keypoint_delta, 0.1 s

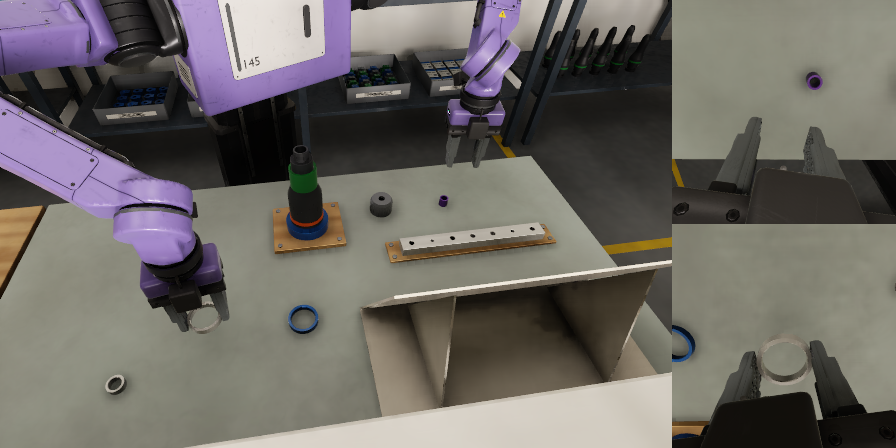R -205 521 314, 1 100 -1, -95 0 -30, 48. L 252 509 665, 0 100 0, -100 0 5, 42. Base. Camera 601, -1 72 69, 100 2 0

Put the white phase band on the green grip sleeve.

R516444526490500499509499505 L500500500 B500500500
